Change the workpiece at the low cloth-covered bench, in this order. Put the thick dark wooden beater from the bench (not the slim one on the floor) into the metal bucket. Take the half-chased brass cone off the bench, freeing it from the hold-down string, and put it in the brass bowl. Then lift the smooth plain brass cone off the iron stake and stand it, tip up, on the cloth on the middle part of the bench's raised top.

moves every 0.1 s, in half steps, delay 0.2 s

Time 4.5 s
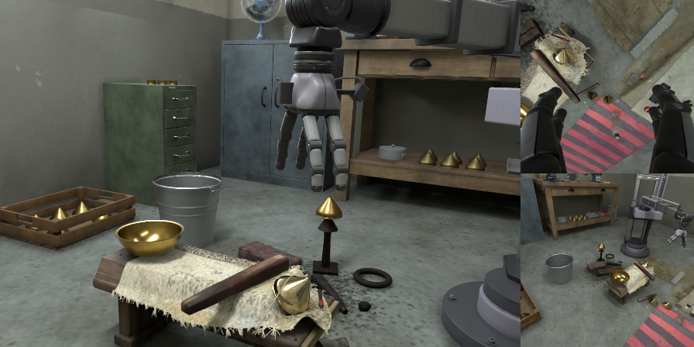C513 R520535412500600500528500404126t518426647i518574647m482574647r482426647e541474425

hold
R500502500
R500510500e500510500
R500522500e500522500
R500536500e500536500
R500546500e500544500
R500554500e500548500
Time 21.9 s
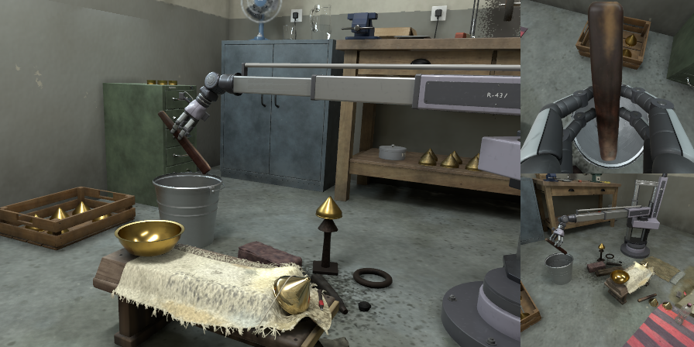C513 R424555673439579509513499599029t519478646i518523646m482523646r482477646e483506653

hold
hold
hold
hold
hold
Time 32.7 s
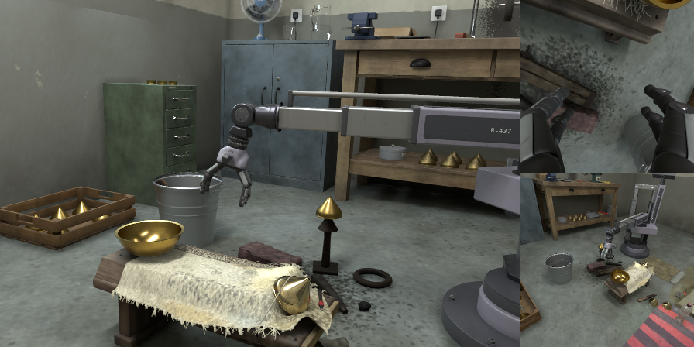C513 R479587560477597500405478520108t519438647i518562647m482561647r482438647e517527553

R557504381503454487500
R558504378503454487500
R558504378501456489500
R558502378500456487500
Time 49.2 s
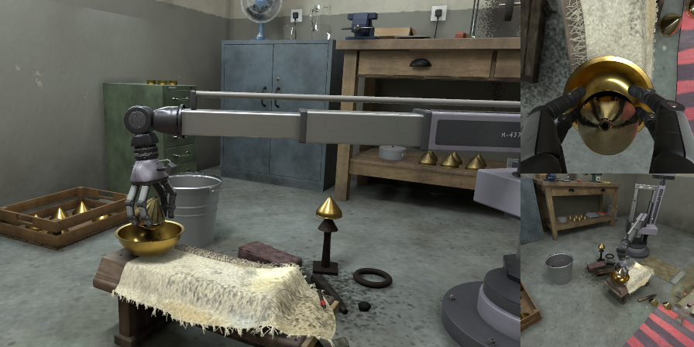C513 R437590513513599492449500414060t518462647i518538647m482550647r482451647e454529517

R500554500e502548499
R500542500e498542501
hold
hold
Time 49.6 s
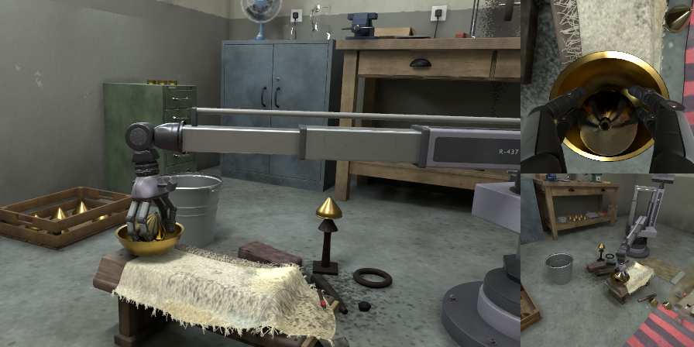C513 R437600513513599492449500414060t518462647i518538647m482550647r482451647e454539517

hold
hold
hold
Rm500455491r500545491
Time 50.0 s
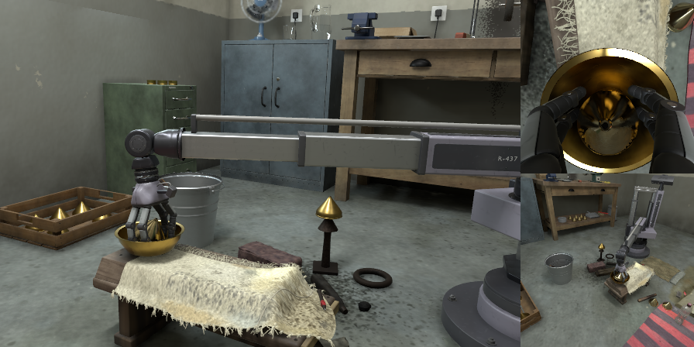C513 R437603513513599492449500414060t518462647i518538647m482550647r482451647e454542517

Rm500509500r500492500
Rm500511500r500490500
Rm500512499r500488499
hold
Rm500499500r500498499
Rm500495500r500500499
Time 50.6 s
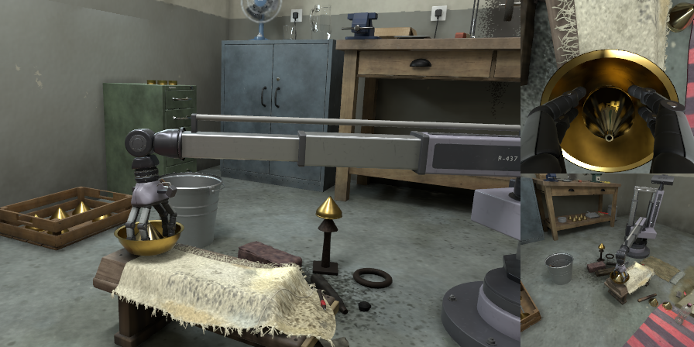C513 R437603512513599492449500414060t518462647i518538647m482558647r482444647e454542517

Rm500492500r500502499
Rm500495500r500504499
Rm500499500r500502500
Rm500502500r500500501
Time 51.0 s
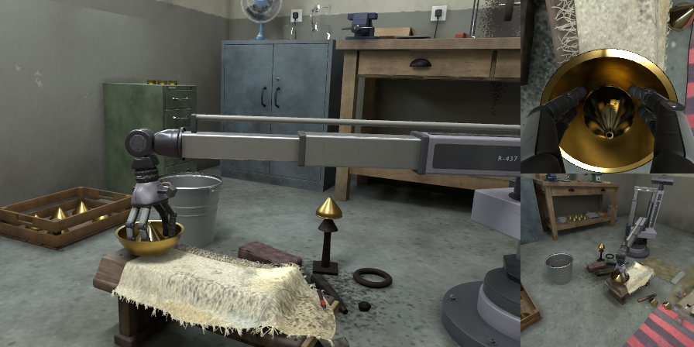C513 R437603513513599492449500414060t518462647i518538647m482554647r482444646e454542517

Rr500498501
Rm500502500
Rr500499500
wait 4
R500496500
R500482500e500482500
R500466500e500466500
R500450500e498456501
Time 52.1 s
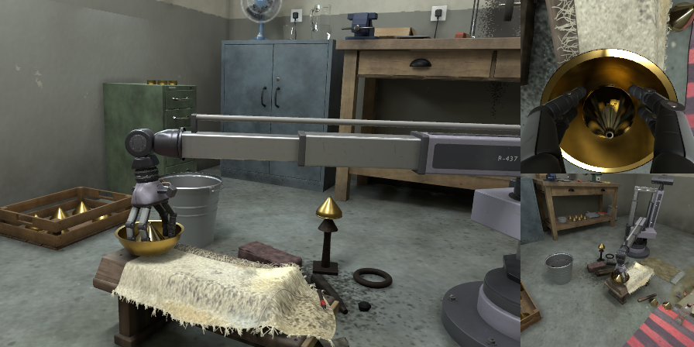C513 R437603513513599492449500414060t518462647i518538647m482555647r482444647e454542517

R500442500e497452503
R500440500e497452503
R500446500e500452500
R500456500e503456497
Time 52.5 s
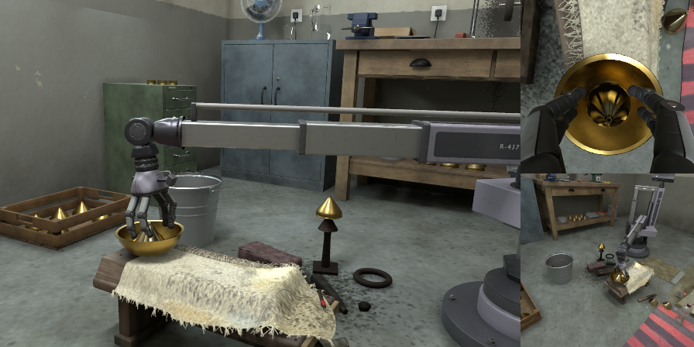C513 R437595513513599492449500414060t518462647i518538647m482555647r482444647e454534517

hold
hold
hold
hold
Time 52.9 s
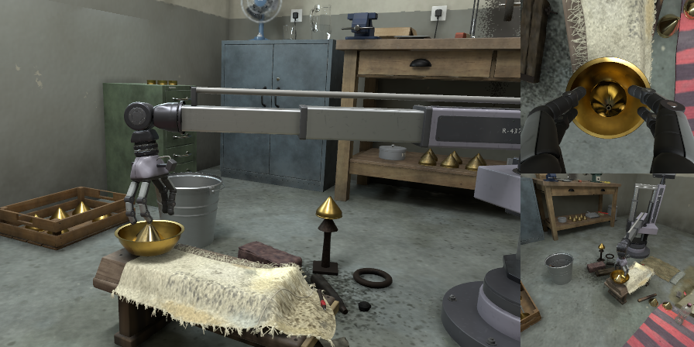C513 R437586513513599492449500414060t518462647i518538647m482555647r482444647e454525517

hold
R516500513t500491500i500509500m500492500r500509500
R534500526501500502500t500485500i500515500m500497500r500503500
R558500546t500481500i500519500m500504500r500496500
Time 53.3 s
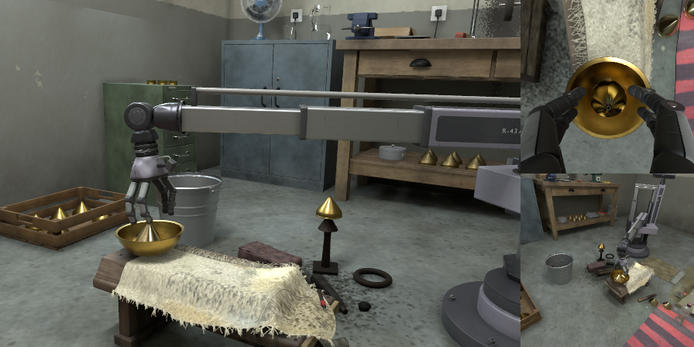C513 R437587513513599492449500414060t518462647i518538647m482555647r482444647e454526517

R577500559503500503500t500484500i500517500m500510500r500490500
R596500573m500509500
R610500580503500503500
R612502586
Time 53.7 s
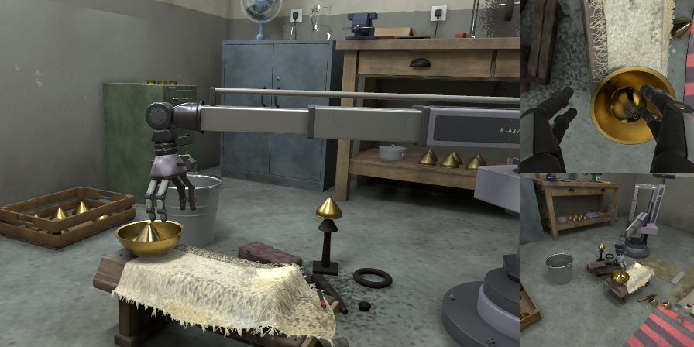C513 R450587523511599493449500414100t518441647i518558647m482558647r482442647e465526524

R612502586503500503500
R611500585503500503500
R611500585503500503500
R610500583503500503500
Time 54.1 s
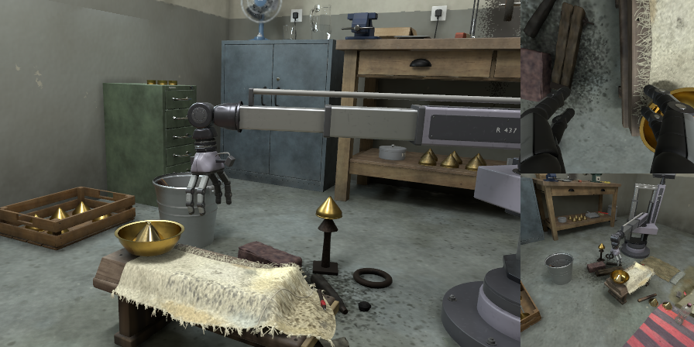C513 R473587540509599494449500414106t518439647i518561647m482561647r482439647e489526538

R614502588503500503500
R611500585503500503500
R612500586
R613500584503500503500
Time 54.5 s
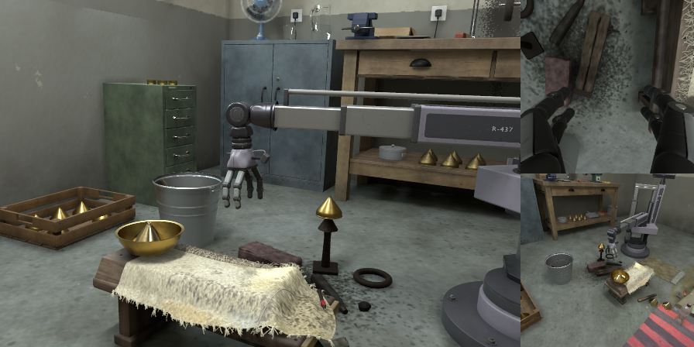C513 R496587558507600495449499414106t518439647i518561647m482561647r482439647e513526552

R611502585
R612500586503500503500
R614500588504502502500
R615500587504502502500
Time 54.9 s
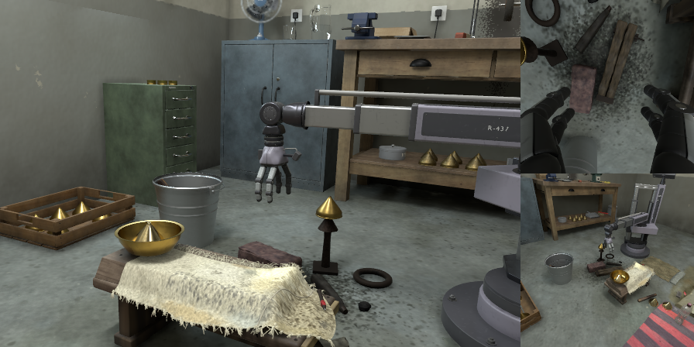C513 R518587575504600496449499414106t518439647i518561647m482561647r482439647e536526566

R614502585504500502500
R612500586503500503500
R611500585503500503500
R599500577
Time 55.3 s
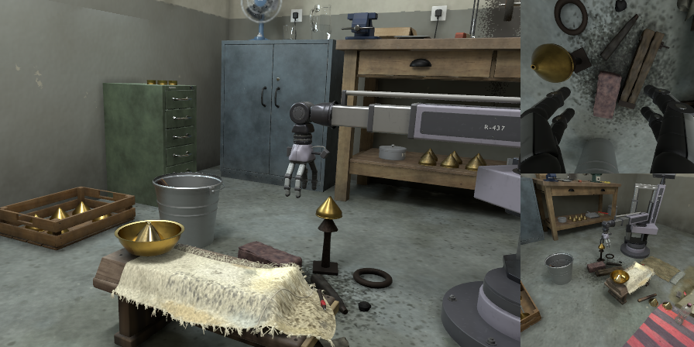C513 R542587593502600498448500414106t518439647i518561647m482561647r482439647e559526579

R589500567503500500500
R569500552503500500500
R548500536
R522500518501500502500
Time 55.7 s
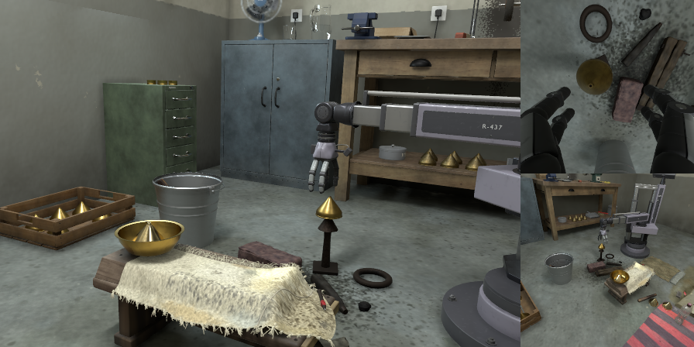C513 R561587608500600499448499414106t518439647i518561647m482561647r482439647e579526592

R508500506
hold
hold
R500504500
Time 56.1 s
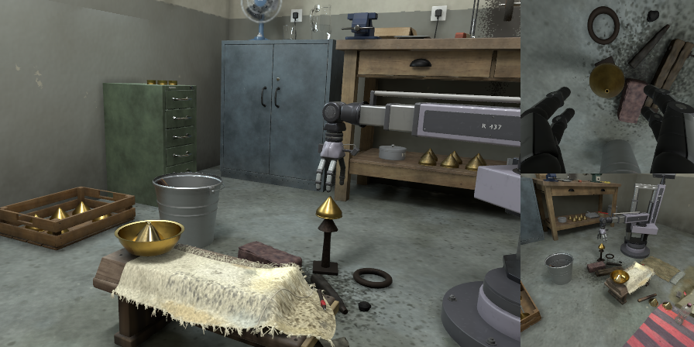C513 R566587611499600500448499414106t518439647i518561647m482561647r482439647e585526595

R500514500e499514498
R500532500e499530498
R500548500e499542498
R500560500e499550498
R500562500e499548498
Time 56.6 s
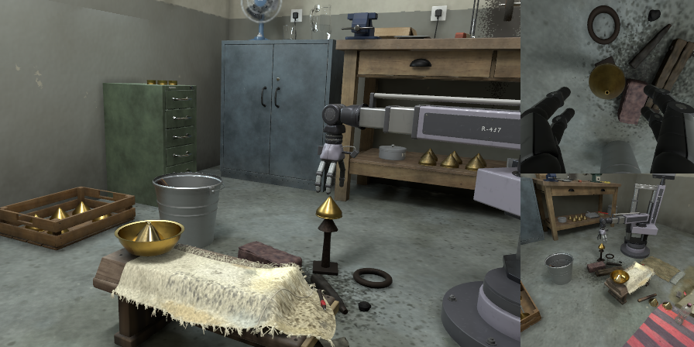C513 R566590611499600500448500414106t518439647i518561647m482561647r482439647e585529595

R500560500e499546498
R500560500e499546498
R500560500e499548498
R500558500e499546498
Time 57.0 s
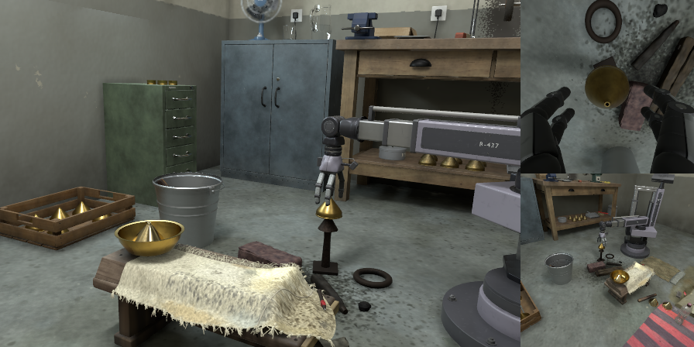C513 R566600611500600500448500414106t518439647i518561647m482561647r482439647e585539595

R500552500e499548498
R500536500e499536498
hold
hold
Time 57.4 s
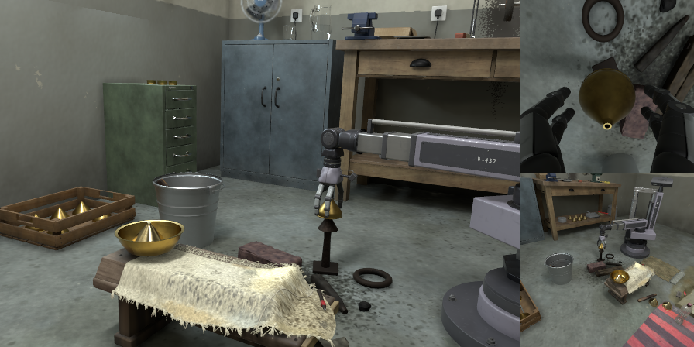C513 R566610611500600500448500414106t518439647i518561647m482561647r482439647e585549595

hold
hold
hold
Rt500506500i500497500m500496500r500504500
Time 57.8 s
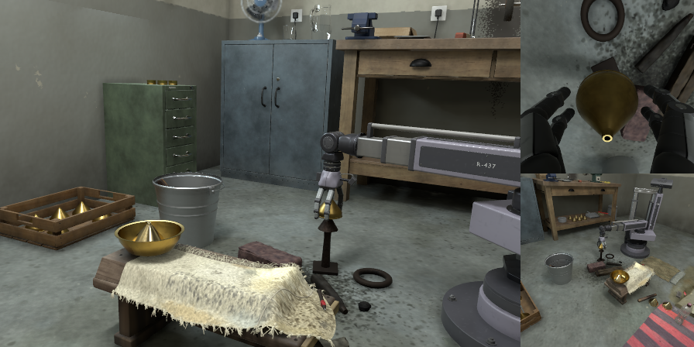C513 R566612611500600500448500414106t518439647i518561647m482561647r482439647e585551595

Rt500512500i500491500m500490500r500509500
Rt500512500i500490500m500489500r500511500
Ri500490500m500489500r500511500
Rt500504500i500490500m500496500r500509500
Rt500491500i500496500m500496500r500504500
Rt500496500i500496500m500495500r500504500
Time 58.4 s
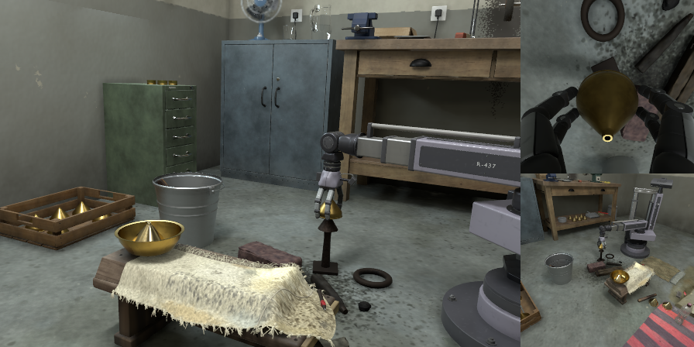C513 R566612611500600500448500414085t518450647i518552647m482550647r482450647e585551595

Rt500510500i500478498m500477498r500522498
Rt500527498i500462494m500462493r500538493
Rt500530496i500456490m500456489r500546489
Rt500527497i500458491m500459490
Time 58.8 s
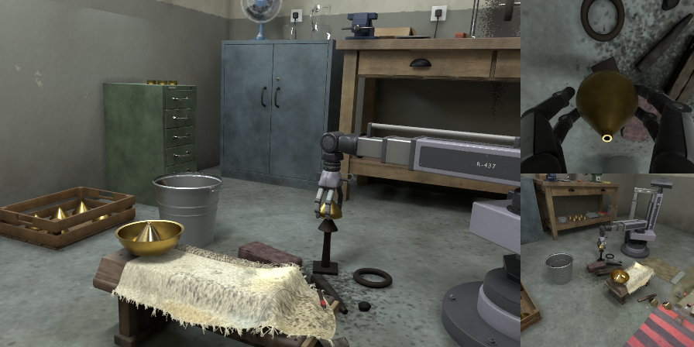C513 R566612611500600500448500414084t518448647i518548647m482547647r482452647e585551595

Rt500525497i500461492m500461491r500543490
Rt500522498i500464493m500464492r500539492
Rt500520498i500467494m500467493r500537493
Rt499518499i500469495m500469495r500535494
Rt499517499i500470496m500470495r500533495
Ri500471496m500471495r500532495
R500496500t500516499i500472496m500472495
R500484500r500531495e499484498
R500468500e499468498
R500458500e499460498
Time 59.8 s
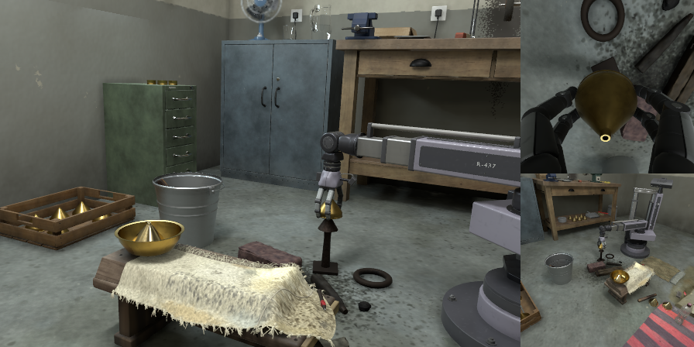C513 R566612611500600500448500414080t519451647i518547647m482545647r482452647e585551595

R500462500e499464498
R500478500i500473496m500473496
hold
hold
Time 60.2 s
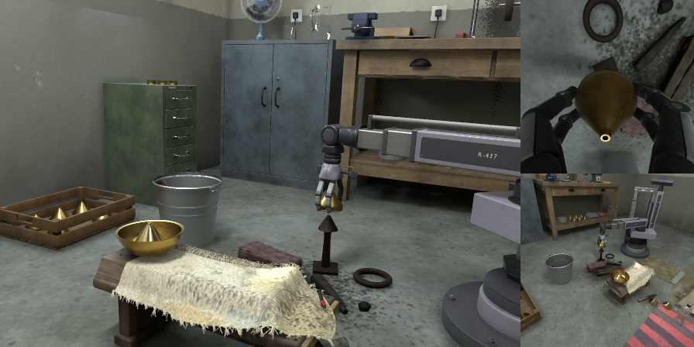C513 R566605611499600500448500414080t519451647i518547647m482545647r482452647e585544595

R491502489
R481500474
R465500454
R455500442
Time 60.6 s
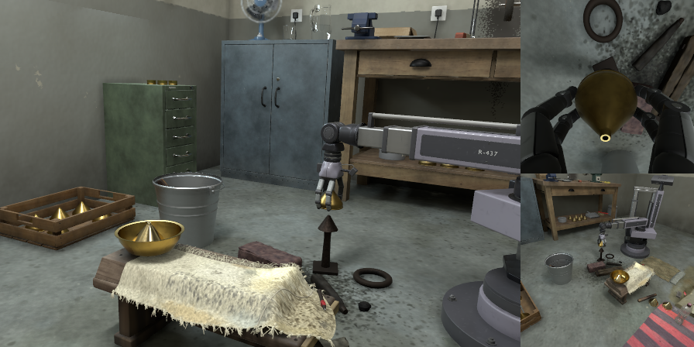C513 R565604611499600500448500414080t519451647i518547647m482545647r482452647e585543595

R442500426500498500500
R435500414
R430500408
R430500408
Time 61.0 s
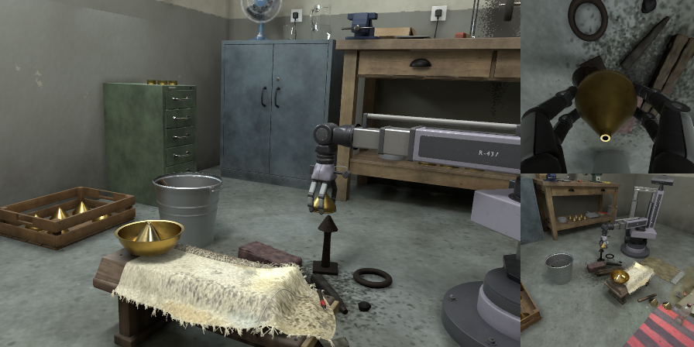C513 R557604599500600500449500414080t519451647i518547647m482545647r482452647e577543585

R431500409
R428500406500498500500
R431500409
R430500408
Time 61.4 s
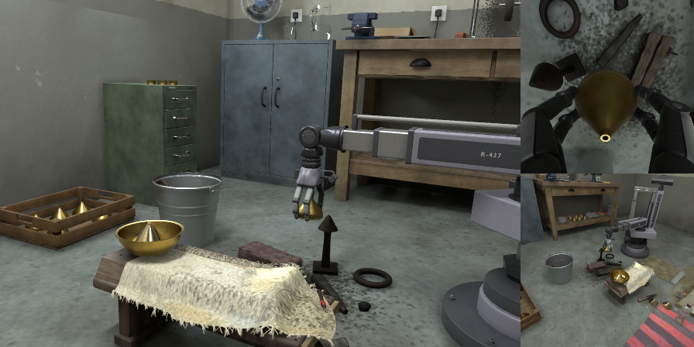C513 R542604580500600500449500414080t519451647i518547647m482545647r482452647e565543569

R430500408
R428500409
R428500409498498501500
R429500411
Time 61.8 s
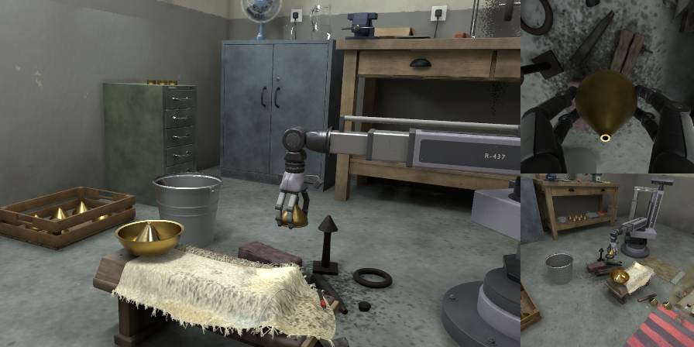C513 R528604562500600501450501414080t519451647i518547647m482545647r482452647e552543553

R429500411
R428500409
R429500411t499515499i501473496m501473496r501531495
R425500409499498498500i501473496m501473496r501531495
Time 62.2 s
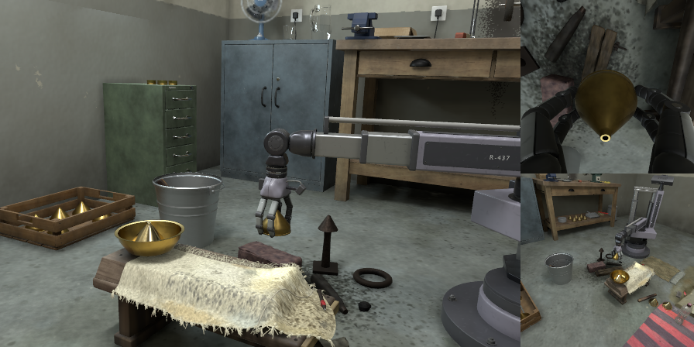C513 R513604543500600501450500413080t519451647i518547647m482545647r482452647e538543538

R426500413i501473496m501473496r501531495
R425500414i501473496m501473496r501531495
R423500413i501473497m501473496r501531496
R422500414i501473496m501473496r501531495
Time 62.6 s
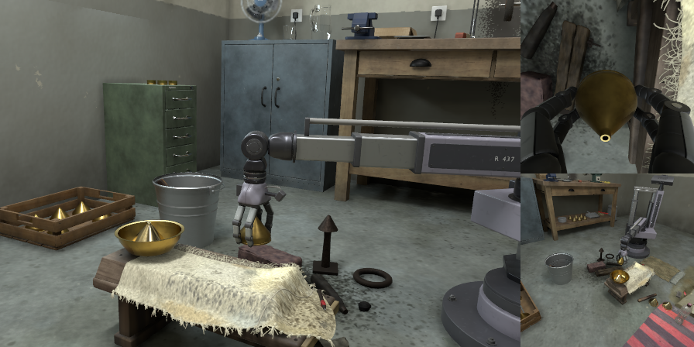C513 R498604525501600501451501413080t519450647i518547647m482545647r482452647e523543523

R416500419i501473496m501473496r501531495
R415500428i501473496m501473496r501531495
R416500439498498501500i501473497m501473496r501531496
R426500454i501473496m501473496r501531495
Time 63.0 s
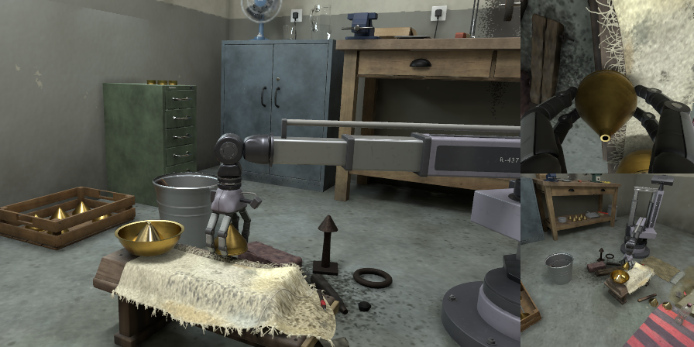C513 R482604508501600500451501413080t519450647i518547647m482545647r482452647e507543508

R442500467i501473496m501473496r501531495
R462500479i501473496m501473496r501531495
R480500488i501473497m501473496r501531496
Ri502473497m501473496r501531496
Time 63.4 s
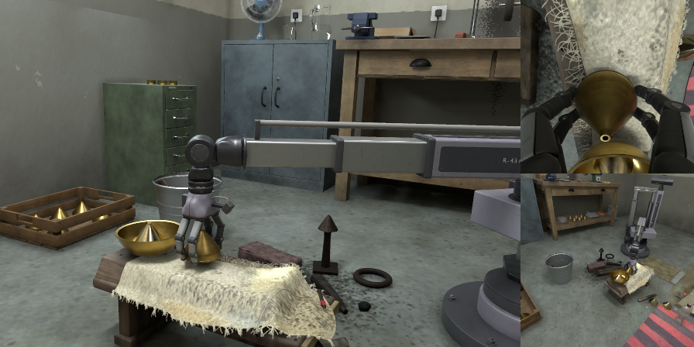C513 R467604497501600500452500412080t519450647i518547647m482545647r482452647e492543499

Ri502473496m502473496r502531495
Ri502473496m502473496r502531495
Rt499516499i502473496m502473496r502531495
R500508500i502473496m502473496r502531495e502512499
R500522500i502473496m502473496r502531495e502524499
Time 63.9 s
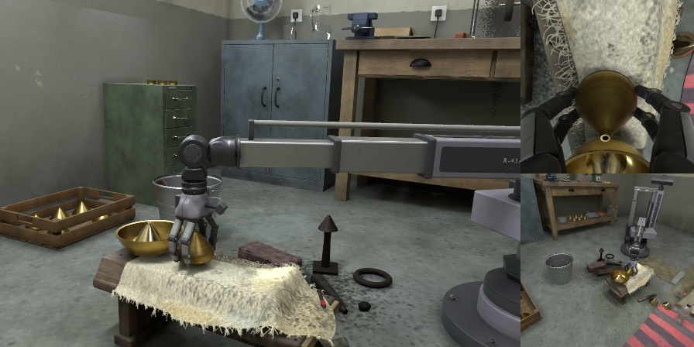C513 R465604496500600500452500412080t519450647i518547647m482545647r482452647e489543497

R500530500i502473497m502473496r502531496e502532499
R500522500i502473497m502473496r502531496e500524500
Ri502473497m502473496r502531496e500510500
Rt500522498i500467494m500467494r500536493
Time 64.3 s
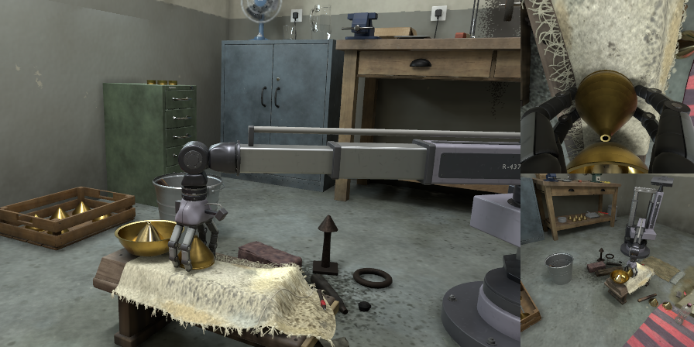C513 R465609496500600500452500412080t518450647i518547647m482545647r482452647e489546497

hold
hold
R500502500t500521498i500468495m500468494
Rt500514499i500478497m500478497r500525497
R500500500t500501501i500497501m500497501r500505501
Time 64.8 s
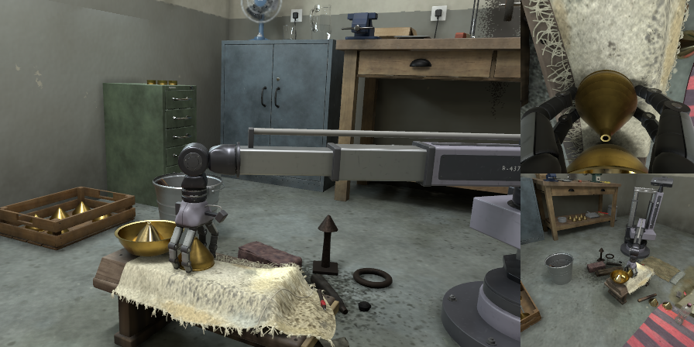C513 R465609496500600500452500412080t519451647i518547647m482545647r482452647e489547497

Rt500492500i500510500m500511500r500491500
Rt499491500i500512500m500514500r500489500
Rt499491499i500512499m500515499r500489499
Rt500496499i500506499m500507499r500494499
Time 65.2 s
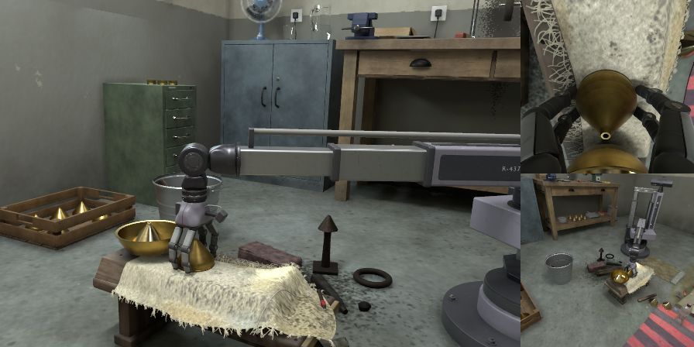C513 R465609496500600500452500412088t519447647i518551647m482549647r482449647e489548498

Rt500499500i500501500m500501500r500499500
Rt500501500i500499500r500501500
hold
hold
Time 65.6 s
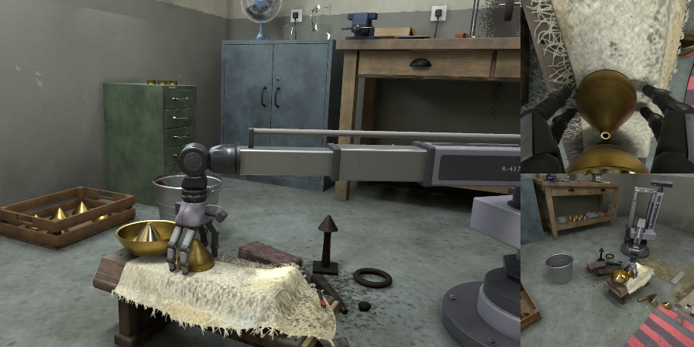C513 R465609496500600500452500412101t518441647i518559647m482559647r482441647e489548497

hold
R500496500
R500486500e502486499
R500470500e502470499
R500454500e502458499
R500442500e502452499
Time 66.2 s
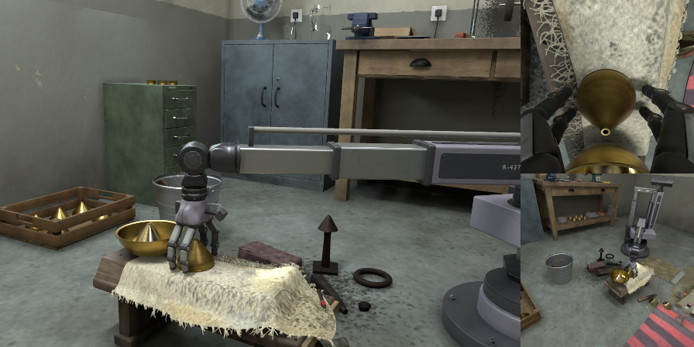C513 R465607496500600500452500412100t518442646i518558647m482558647r482442647e489547497

R500438500e500452500
R500440500e500454500
R500440500e500454500
R500438500e502452499
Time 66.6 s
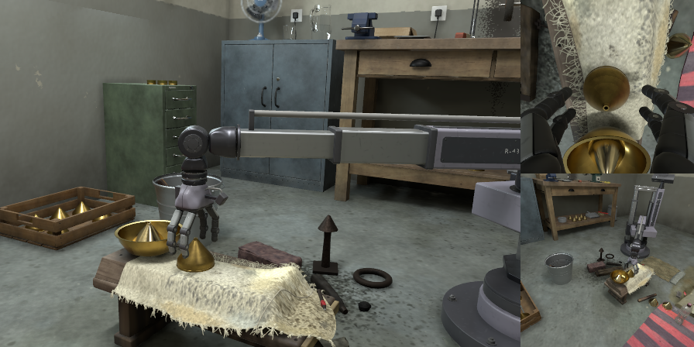C513 R465597496500600500452500412100t518442646i518558647m482558647r482442647e489537497

R500440500e502452499
R500440500e502452499
R500450500e502454499
R500464500e502464499
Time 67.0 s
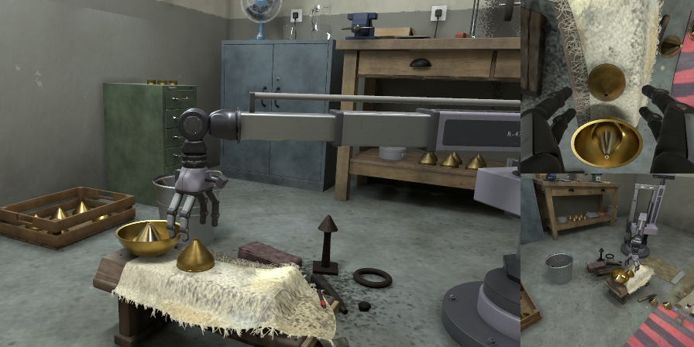C513 R465587496500600500452500412100t518442646i518558647m482558647r482442647e489527497

R500484500
hold
hold
hold
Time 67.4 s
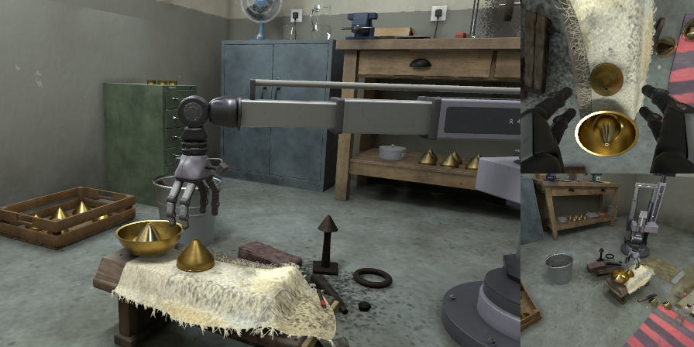C513 R465582496500600500452500412100t518442646i518558647m482558647r482442647e489520497

hold
hold
hold
hold
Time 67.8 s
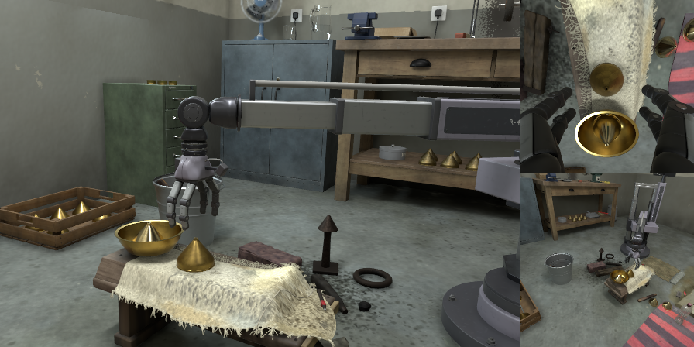C513 R465582496500600500452500412100t518442646i518558647m482558647r482442647e489520497

hold
hold
hold
hold
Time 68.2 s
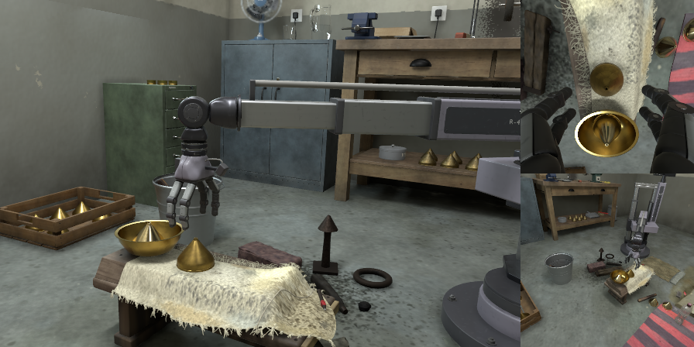C513 R465582496500600500452500412100t518442646i518558647m482558647r482442647e489520497

done
